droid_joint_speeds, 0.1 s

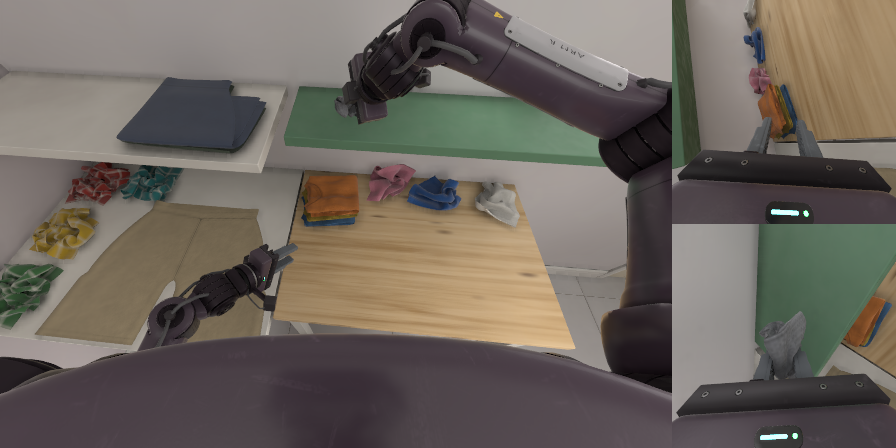R joints 94 31 -82 94 -65 -27 37, 652 -40 426, 69 22 -69, -66 -21 -72, 22. L joints -35 20 2 123 -37 -18 104, 398 121 162, 65 -57 -50, -38 33 -86, 35. Torso joints 859. Base. Head 0 58. Camera 124 0 756, 53 0 -85, 0 -100 0

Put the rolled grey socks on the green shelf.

[-0.02, -0.25, -0.05, -0.55, 0.15, 0.06, -0.25, 0.80, 0.00, 0.00, 0.00, 0.00, 0.00, 0.00, 0.00, 0.68, 0.000, 0.000, 0.000, 0.00, 0.00, 0.00]
